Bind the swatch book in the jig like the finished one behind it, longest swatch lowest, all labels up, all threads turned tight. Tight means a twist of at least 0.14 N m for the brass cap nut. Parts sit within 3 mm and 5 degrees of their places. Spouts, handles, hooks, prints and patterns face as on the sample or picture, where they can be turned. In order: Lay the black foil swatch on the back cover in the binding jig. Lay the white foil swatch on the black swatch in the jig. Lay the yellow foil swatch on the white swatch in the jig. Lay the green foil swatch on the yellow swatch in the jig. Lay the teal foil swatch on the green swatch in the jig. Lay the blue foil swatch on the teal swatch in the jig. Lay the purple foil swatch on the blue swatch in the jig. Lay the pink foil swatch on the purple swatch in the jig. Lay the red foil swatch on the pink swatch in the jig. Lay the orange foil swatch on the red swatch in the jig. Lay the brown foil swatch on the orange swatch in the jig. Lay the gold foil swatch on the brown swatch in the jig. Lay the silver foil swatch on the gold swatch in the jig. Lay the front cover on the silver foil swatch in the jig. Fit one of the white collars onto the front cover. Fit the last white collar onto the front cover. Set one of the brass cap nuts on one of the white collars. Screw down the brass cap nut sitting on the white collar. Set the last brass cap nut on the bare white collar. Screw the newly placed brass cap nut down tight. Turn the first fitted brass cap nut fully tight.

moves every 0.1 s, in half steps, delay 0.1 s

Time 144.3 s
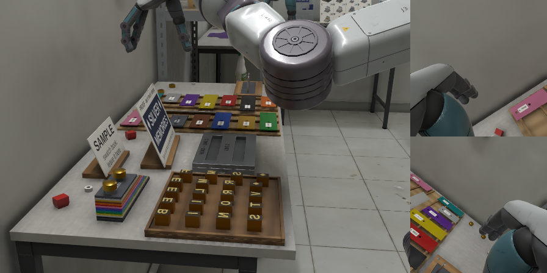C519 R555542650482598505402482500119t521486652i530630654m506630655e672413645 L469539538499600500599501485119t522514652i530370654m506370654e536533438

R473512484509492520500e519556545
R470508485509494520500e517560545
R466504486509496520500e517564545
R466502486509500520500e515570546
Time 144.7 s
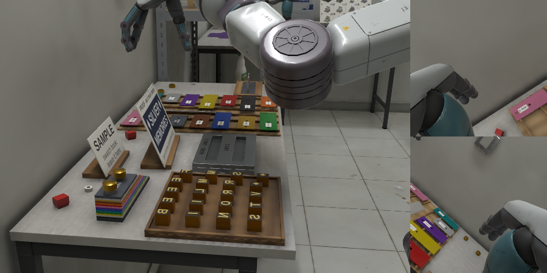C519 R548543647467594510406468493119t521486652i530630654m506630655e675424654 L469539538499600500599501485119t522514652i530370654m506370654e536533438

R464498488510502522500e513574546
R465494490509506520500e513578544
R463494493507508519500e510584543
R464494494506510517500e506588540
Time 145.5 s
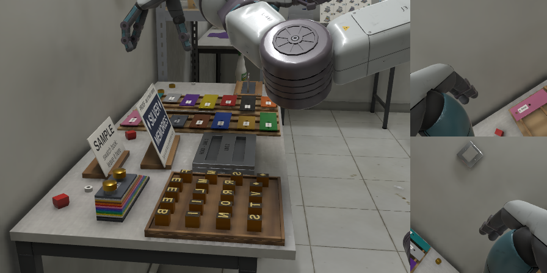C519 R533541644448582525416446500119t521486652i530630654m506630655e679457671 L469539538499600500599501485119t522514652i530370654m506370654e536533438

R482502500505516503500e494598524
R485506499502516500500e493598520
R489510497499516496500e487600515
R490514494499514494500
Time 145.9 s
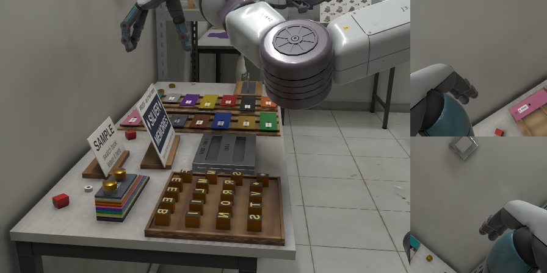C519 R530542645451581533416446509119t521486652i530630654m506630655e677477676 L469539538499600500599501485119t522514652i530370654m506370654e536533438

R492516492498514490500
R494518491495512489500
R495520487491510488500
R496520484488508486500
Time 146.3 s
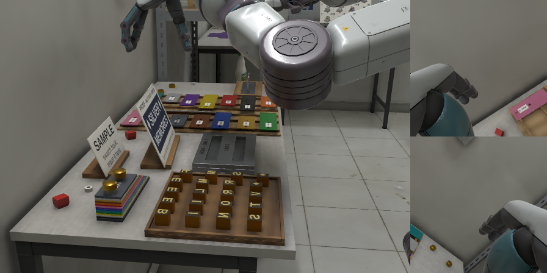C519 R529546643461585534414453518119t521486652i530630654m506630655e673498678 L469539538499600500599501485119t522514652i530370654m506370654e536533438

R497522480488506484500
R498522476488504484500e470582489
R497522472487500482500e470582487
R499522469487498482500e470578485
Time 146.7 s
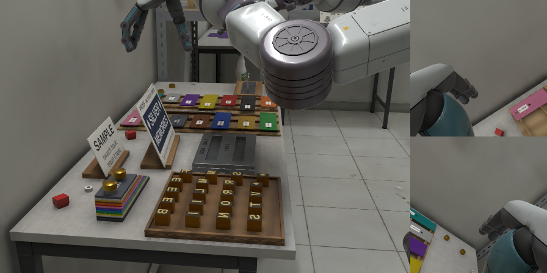C519 R529551638472592527410465526119t521486652i530630654m506630655e668515677 L469539538499600499599501485119t522514652i530370654m506370654e536533438

R501520469486498485500e469574481
R502516467486496485500e471566480
R502512465488494484500e469558481
R502512465488492486500e471554480
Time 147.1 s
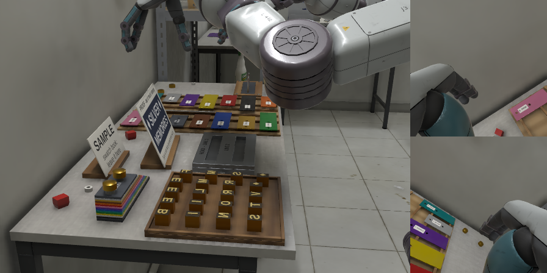C519 R529555631483597517406479526119t521486652i530630654m506630655e662531673 L469539538499600499599501485119t522514652i530370654m506370654e536533438

R502512465488492486500e471550480
R502510467489490488500e472546480
R503506468491490490500e475540481
R504504472491492490500e477534483
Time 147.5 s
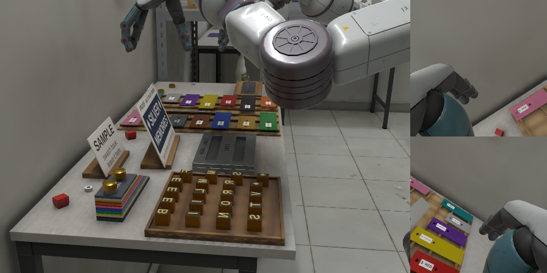C519 R530557623491599508403490521119t521486652i530630654m506630655e655541669 L469539538499600499599501485119t522514652i530370654m506370654e536533438

R504502474492492492500e480530484
R504504476494492493500e482526486
R504504481494492493500e485522487
R501500485495494495500e487516489
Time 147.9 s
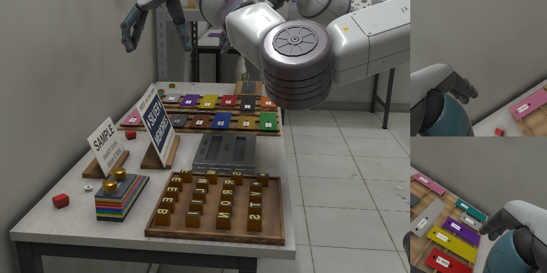C519 R531558617497600503401496515119t521486652i530630654m506630655e651548665 L469539538499600499599500485119t522514652i530370654m506370654e536533438

R501500487497496497500e490512492
Re495508495
R501500496
hold
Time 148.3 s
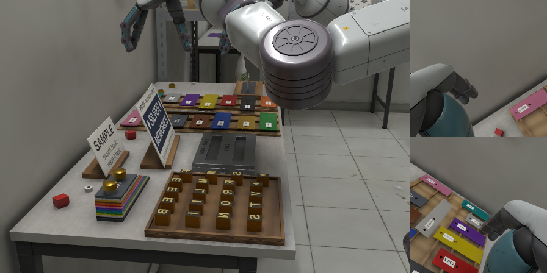C519 R532558615499600501401499513119t521486652i530630654m506630655e649551664 L469539538499600499599501485119t522514652i530370654m506370654e536533438

hold
hold
Rt500502501i500499501m500498500 L506498482
R500502500t500505501i500495501m500495500 L513496462
R500504500t500508501i500492501m500492500 L521494435
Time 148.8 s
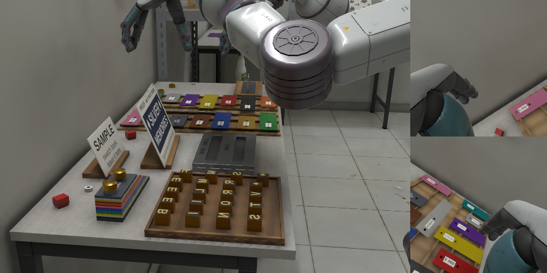C519 R532558615499600501401499513119t521487652i530629654m506630654e649551663 L469539537499600499599501485119t522514652i530370654m506370654e536533437

R500506498t500509501i500491500m500490500 L529492417
R500508500t500510500i500495498m500489500 L532492402500498500500
R500512500t500510500i500497498m500489500 L535492397500494498500e529504408
R500512500t500511500i500496499m500489500 L536490394500494498500e533500408
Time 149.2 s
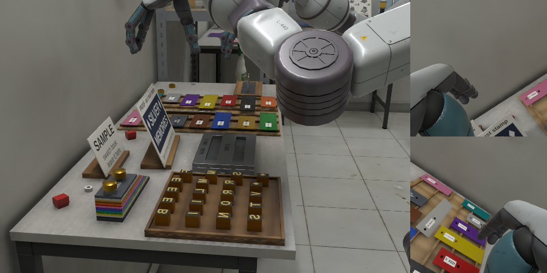C519 R532560615499600501401499513099t522498653i530616656m506618654e650551663 L475537521499600500599501486119t522514652i530370654m506370654e540536422

R500512500t500511500i500493500m500489500 L536490394500494498500e537500409
R500510500t500511500i500490500m500489500 L536490393500494498500e542500410
R500510500t500510500i500490500m500489500 L536490393500494498500e546496409
R500510500t500510500i500490500m500489500 L536490393500494498500
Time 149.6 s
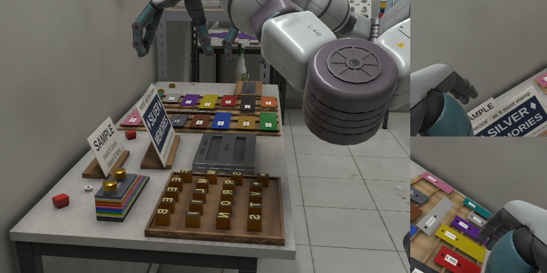C519 R532562615499600500401499513074t522512653i530609655m506604654e651552663 L482535498499600500599501490119t522514652i530370654m506370654e548536402

R500510500t500509500i500490500m500489500 L536492394500494498500
R500510500500500498500t500509500i500489500m500489500 L536490394500494498500
R500510500t500509500i500489500m500495500 L536490394500494498500
R500510500t500509500i500489500m500495500 L536490394500494498500
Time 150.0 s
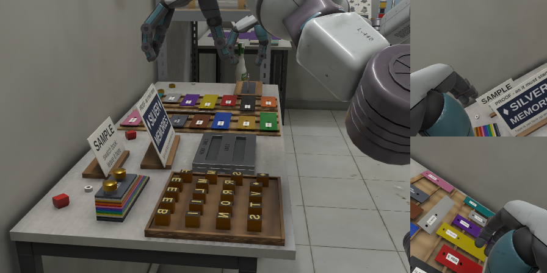C519 R532564615499600500401499513049t522523653i530596655m506590655e651553663 L490533476499600500600501494119t522514652i530370654m506370654e560535383

R500512500500500500500t500502499i500497499 L536492394500494498500e575470412
R500512500t501513497i500491498m500492498 L536492393500494498500
R500510500t500501500i500498500m500499500 L536490393500494498500
R500510500t500503500i500498500m500499500 L536490394500494498500
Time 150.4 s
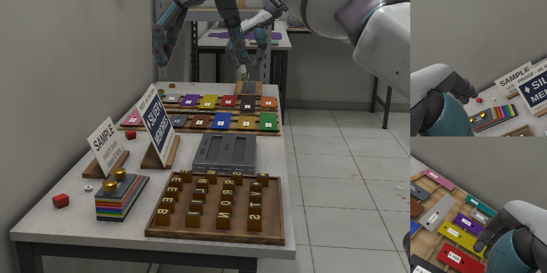C519 R532567615499600500401499513033t522532652i530586654m506584654e652554662 L498531453499600500600501499119t522514652i530370654m506370654e577530364

R500510500t501512497i500492498m500496499 L536490396500494498500
R500510500t500499500i501500500m500501500 L535490397500494500500
R500510500t499495501i500503501 L533490399500494500500e615410431
R500508500500498500500 L532492410e611396442
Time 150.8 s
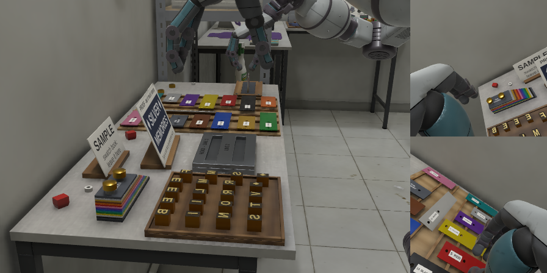C519 R532569615499600500401499513019t523541651i530579653m506581653e653554662 L505529431500600500600500503119t522514652i530370654m506370654e598518347

R500508500 L528492421e610384453
R500508500500500500500 L523494433500498500500
L517492444500498500500
R500502500 L512496464
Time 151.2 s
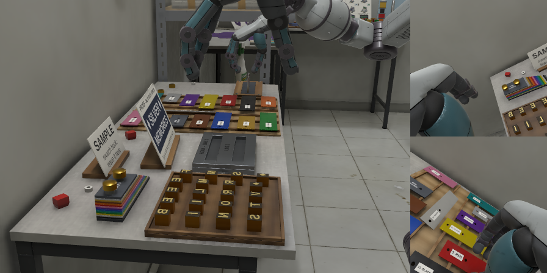C519 R532570615499600500401499512031t521532653i530584654m506584654e654555662 L512528413500600500600500505119t522514652i530370654m506370654e621495337

L504500485
hold
R498500500
L500500500
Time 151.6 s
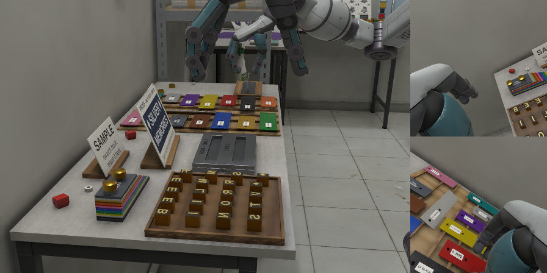C519 R532571615499600500401499512031t521532653i530584654m506584654e654555662 L513527409500600500600500505119t522514652i530370654m506370654e628485336

R502508500
R505526497
R509546494 L500500500
R512564491
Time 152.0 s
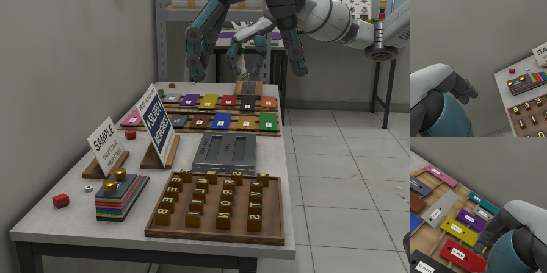C519 R532573614499600500401499512031t521532653i530584654m506584654e655556662 L513527409500600500600500505119t522514652i530370654m506370654e628485336

R512564491
R511552493
R505530497
hold
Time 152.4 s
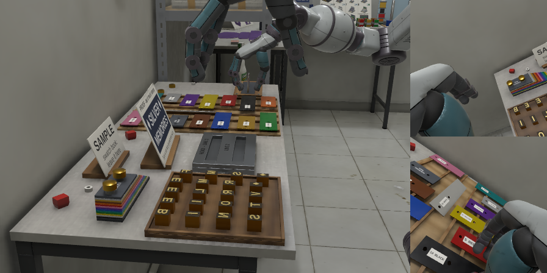C519 R534585613499600500401499512032t521532653i530584654m506584654e661559660 L513527409500600500600500505119t522514652i530370654m506370654e628485336

R500502500
hold
hold
R500502500
R500506502
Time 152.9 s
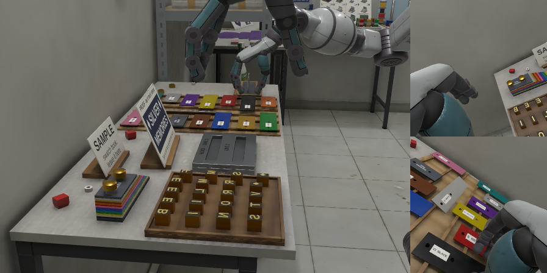C519 R535587613499600500401499512032t521532653i530584654m506584654e661560659 L513527409500600500600500505119t522514652i530370654m506370654e628485336

R500510502500498500500
R500510500
R500512500
R500512500
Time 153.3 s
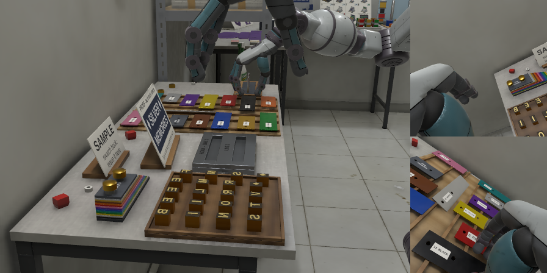C519 R535589613499600500401499511032t521532653i530584654m506584654e662560659 L513527409500600500600500505119t522514652i530370654m506370654e628485336

R500510500
R500510500
R500510500
R500512500
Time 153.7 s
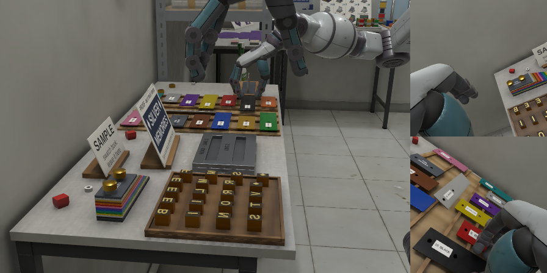C519 R535591613499600500401499511032t521532653i530584654m506584654e663561659 L513527409500600500600500505119t522514652i530370654m506370654e628485336

R500510500
R500510500
R498510500
R498512500
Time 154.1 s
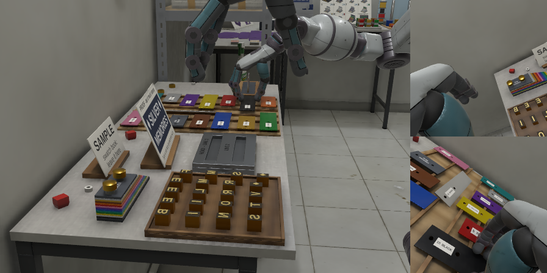C519 R535593613499600500401499511032t521532653i530584654m506584654e663562658 L513527409500600500600500505119t522514652i530370654m506370654e628485336

R500500500m500501501
hold
hold
hold
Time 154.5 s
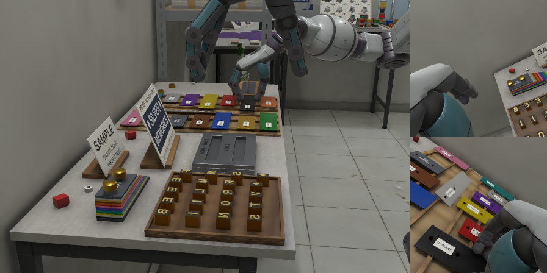C519 R535593613499600500401499511032t521532653i530584654m506584654e663562658 L513527409500600500600500505119t522514652i530370654m506370654e628485336

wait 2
R495494505500502500500
R492490508
R492498508500502500500
R497508503t500498500i500502500m500502500
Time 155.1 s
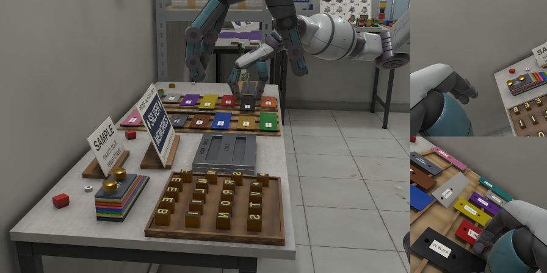C519 R534592614499600500401499512032t521532653i530584654m506585654e662562658 L513527409500600500600500505119t522514652i530370654m506370654e628485336

R500508500
R502504500t500498500
Rt500496500i500503500m500503500
R500502500i500502500m500502500
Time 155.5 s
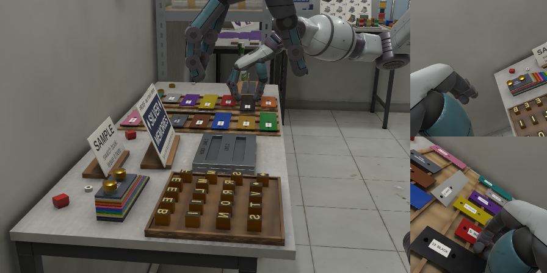C519 R534593614499600500401499513035t521531653i530586654m506586655e662562658 L513527409500600500600500505119t522514652i530370654m506370654e628485336

R500504500t501493501i500504500m500504500
R500504500i500502500m500502500
R500506500t501493500i500504500m500504500
R500506500t500495500
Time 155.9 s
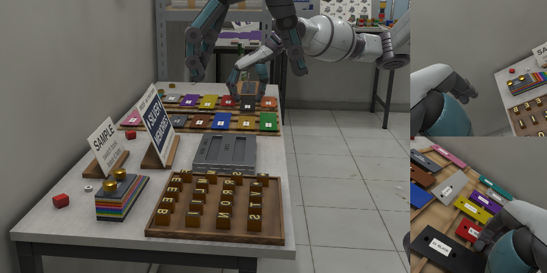C519 R534594614499600500401499513046t522524654i530590654m506590654e663562658 L513527409500600500600500505119t522514652i530370654m506370654e628485336

R500510500t500497500m500503500
R500516500t500501500i500502500m500503500
Rt500502500i500503501m500504501
R498514500t500502500
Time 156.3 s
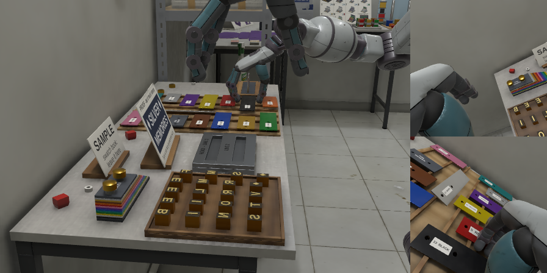C519 R534595614498600500401498513050t522521653i530591654m506591653e663563658 L513527409500600500600500505119t522514652i530370654m506370654e628485336

Ri500501500
Rt500502500i500499500
Rt499503500
Rm500499500
R498508500t499504500
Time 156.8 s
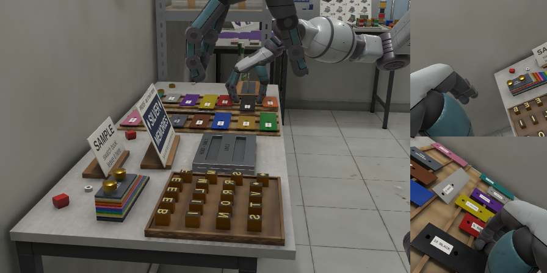C519 R534595614500600500401500513052t521521654i530593655m506594655e663563658 L513527409500600500600500505119t522514652i530370654m506370654e628485336

R498510500t500505500i500496500m500496500
Rt500508500i500492500m500493500
Rt500511500i500489500m500490500
Rt500513500i500493500m500489500
Rt500504499i500498499m500500499
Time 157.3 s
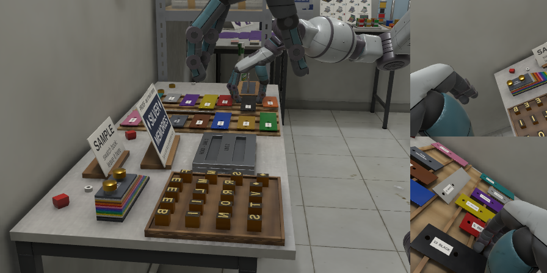C519 R534595614500600500401500513044t521522654i530586656m506587655e663563658 L513527409500600500600500505119t522514652i530370654m506370654e628485336

Rt500506499i500498499
R498510500
R500506500t500506499
Rm500499500
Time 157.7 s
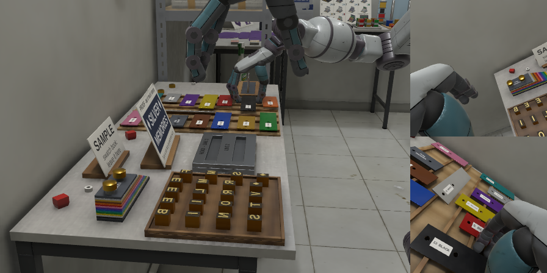C519 R534595614500600500401500513045t521522654i530587655m506588654e662563657 L513527409500600500600500505119t522514652i530370654m506370654e628485336

R499504502
R498496500
R498482500
R500458502
R501436504
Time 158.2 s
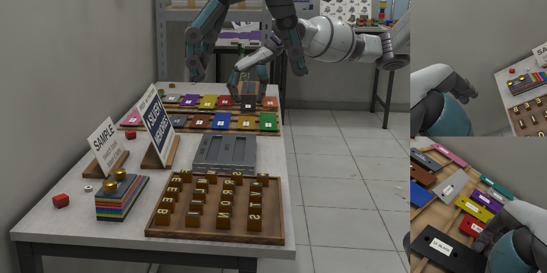C519 R534594614499600500401499513045t521522653i530587655m506588654e662562658 L513527409500600500600500505119t522514652i530370654m506370654e628485336

R502420516
R503412538
R503418563
R504438585
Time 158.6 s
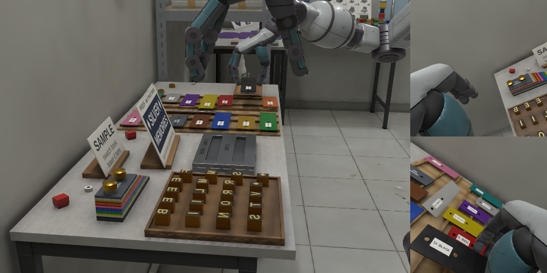C519 R534578618499600500401499513045t521522653i530587655m506588654e660555662 L513527409500600500600500505119t522514652i530370654m506370654e628485336

R506460599
R506478608
R506490610
R505498612502500500500
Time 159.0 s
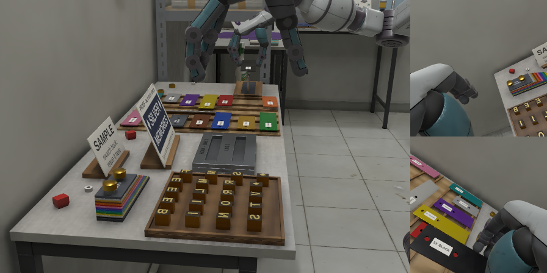C519 R535568638499600500401499513045t521522653i530587655m506588654e667543668 L513527409500600500600500505119t522514652i530370654m506370654e628484336

R505502606
R505502596
R504502577e510498500
R502502557
